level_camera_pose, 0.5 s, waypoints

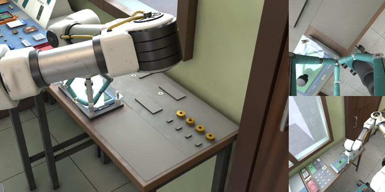R -162 754 950, 0 100 0, -76 0 -66, 9, tips 0 -10 167, 10 5 168, -10 6 168. Base. Camera 782, 0 59 81, 100 -1 0
R460688487500600500424500434009t500500500i500500500m500500500 B500500500

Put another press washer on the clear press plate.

R460690487500600500424500434012t500498500i501500500m499500500
